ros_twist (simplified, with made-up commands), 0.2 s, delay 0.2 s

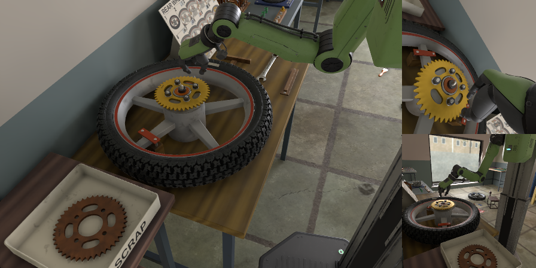R 516 -299 209, 1 -32 -95, 100 1 1, 13, tips 15 27 124, 16 66 125, 6 43 74, -10 41 66. Base. Camera 287 535 777, 19 -69 -70, -98 -21 -6

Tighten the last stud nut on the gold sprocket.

twist: {linear: {x: 0.000, y: 0.015, z: -0.011}, angular: {x: -0.02, y: 0.00, z: 0.09}}
gripper: {position: 0.013}
thumb: {thumb_x: 0.000, thumb_y: 0.000, thumb_z: 0.000}
index: {index_x: 0.000, index_y: 0.000, index_z: 0.000}
middle: {middle_x: 0.000, middle_y: 0.000, middle_z: 0.000}
ring: {ring_x: 0.000, ring_y: 0.000, ring_z: 0.000}
cmd_vel: {linear: {x: 0.000, y: 0.000}, angular: {z: 0.00}}
